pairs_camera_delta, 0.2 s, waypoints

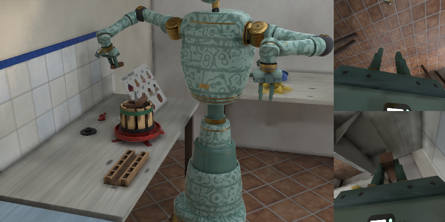R -326 -286 2253, 22 72 66, -86 -18 48, 25. L 419 -56 1531, 2 93 36, 100 1 -8, 32. Base. Camera 821, -2 -94 -35

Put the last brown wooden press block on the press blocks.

R: position x=+18 y=+7 z=-65 rotation rx=+0.0 ry=-1.5 rz=-1.7 grip=-10 | L: position x=+0 y=+0 z=+0 rotation rx=+0.0 ry=+0.0 rz=+0.0 | base forward=+0 left=+0 turn_left=+0.0
